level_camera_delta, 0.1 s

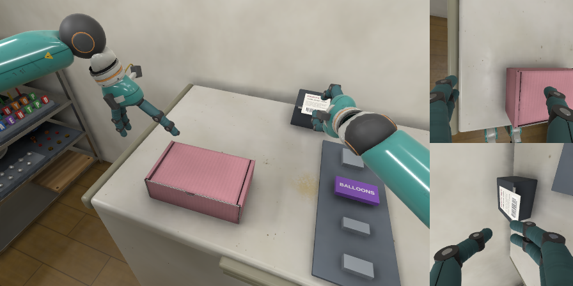R 272 346 515, 9 38 92, -12 92 -36, 26, tips 0 -22 145, 12 21 147, -12 21 147. L -163 373 456, 28 96 8, 91 -24 -34, 126, tips 0 75 146, 12 -74 147, -12 -74 147. Base. Camera 1269, 0 68 74, 100 0 0

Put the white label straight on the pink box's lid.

R501506502502501499501t500500500i500501500m500501500 L500500500500500500499t500500500i500500500m500500500 B500500500
